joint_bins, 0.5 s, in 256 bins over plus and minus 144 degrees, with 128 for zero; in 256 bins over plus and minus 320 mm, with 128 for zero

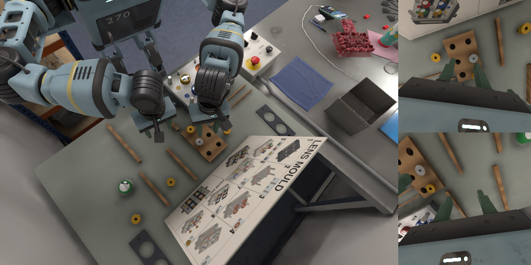R joints 127 29 -94 85 -83 90 -120, 570 -146 109, 1 1 -100, -8 -100 -1, 58. L joints 118 0 -82 53 78 -86 32, 652 -13 92, 19 -6 -98, -34 -94 0, 43. Torso joints 386. Base. Camera 839 -220 712, -29 27 -92, 56 83 6

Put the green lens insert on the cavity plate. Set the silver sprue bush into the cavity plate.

126 134 128 115 126 128 109 134 127 123 128 122 127 130 128 100 128 128 128 128
